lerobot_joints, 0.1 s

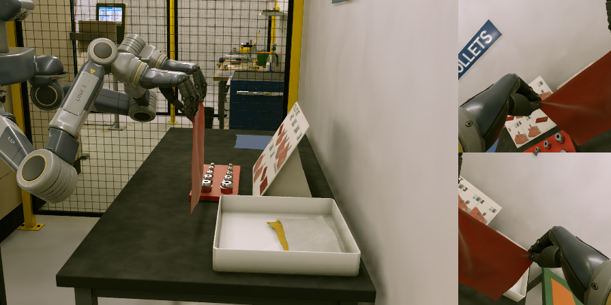R joints 35 78 -40 103 37 -91 33, 583 -187 334, 47 3 -88, 88 5 47, 0, tips 15 44 125, 23 52 126, 4 51 125, -13 47 122, -27 49 109. L joints 12 84 -48 96 24 -96 46, 585 30 333, 47 -3 -88, -88 7 -47, 0, tips 16 -42 125, 22 -51 126, 4 -48 126, -13 -47 121, -27 -49 109. Torso joints 538. Base. Camera 710 -1311 554, -3 96 -27, 100 3 2
{"right_j1.pos": 35.2, "right_j2.pos": 78.4, "right_j3.pos": -40.4, "right_j4.pos": 103.3, "right_j5.pos": 37.1, "right_j6.pos": -91.0, "right_j7.pos": 32.9, "right_grip.pos": 0, "right_thumb_x.pos": 14.7, "right_thumb_y.pos": 43.6, "right_thumb_z.pos": 124.7, "right_index_x.pos": 22.8, "right_index_y.pos": 51.6, "right_index_z.pos": 126.1, "right_middle_x.pos": 3.5, "right_middle_y.pos": 50.5, "right_middle_z.pos": 124.9, "right_ring_x.pos": -12.6, "right_ring_y.pos": 47.1, "right_ring_z.pos": 122.0, "right_little_x.pos": -27.4, "right_little_y.pos": 48.8, "right_little_z.pos": 109.4, "left_j1.pos": 11.8, "left_j2.pos": 83.9, "left_j3.pos": -48.5, "left_j4.pos": 95.6, "left_j5.pos": 24.4, "left_j6.pos": -96.5, "left_j7.pos": 46.4, "left_grip.pos": 0, "left_thumb_x.pos": 15.7, "left_thumb_y.pos": -41.8, "left_thumb_z.pos": 124.9, "left_index_x.pos": 22.3, "left_index_y.pos": -51.1, "left_index_z.pos": 125.9, "left_middle_x.pos": 4.1, "left_middle_y.pos": -48.1, "left_middle_z.pos": 126.2, "left_ring_x.pos": -12.7, "left_ring_y.pos": -46.5, "left_ring_z.pos": 121.2, "left_little_x.pos": -27.3, "left_little_y.pos": -48.9, "left_little_z.pos": 109.4, "t1.pos": 537.6, "forward.pos": 0.0, "left.pos": 0.0, "turn_left.pos": 0.0}

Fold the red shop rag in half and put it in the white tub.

{"right_j1.pos": 35.1, "right_j2.pos": 78.5, "right_j3.pos": -40.5, "right_j4.pos": 103.4, "right_j5.pos": 37.1, "right_j6.pos": -91.2, "right_j7.pos": 33.1, "right_grip.pos": 0, "right_thumb_x.pos": 16.8, "right_thumb_y.pos": 59.9, "right_thumb_z.pos": 118.6, "right_index_x.pos": 20.6, "right_index_y.pos": 41.2, "right_index_z.pos": 122.2, "right_middle_x.pos": 4.1, "right_middle_y.pos": 46.9, "right_middle_z.pos": 123.2, "right_ring_x.pos": -12.6, "right_ring_y.pos": 47.1, "right_ring_z.pos": 122.0, "right_little_x.pos": -27.3, "right_little_y.pos": 49.6, "right_little_z.pos": 109.3, "left_j1.pos": 12.0, "left_j2.pos": 83.9, "left_j3.pos": -48.4, "left_j4.pos": 95.8, "left_j5.pos": 24.5, "left_j6.pos": -96.6, "left_j7.pos": 46.4, "left_grip.pos": 0, "left_thumb_x.pos": 16.5, "left_thumb_y.pos": -58.4, "left_thumb_z.pos": 118.6, "left_index_x.pos": 20.4, "left_index_y.pos": -41.1, "left_index_z.pos": 122.2, "left_middle_x.pos": 4.7, "left_middle_y.pos": -43.3, "left_middle_z.pos": 123.5, "left_ring_x.pos": -12.7, "left_ring_y.pos": -46.5, "left_ring_z.pos": 121.2, "left_little_x.pos": -27.2, "left_little_y.pos": -48.8, "left_little_z.pos": 109.4, "t1.pos": 537.6, "forward.pos": 9.2, "left.pos": -32.7, "turn_left.pos": 0.0}
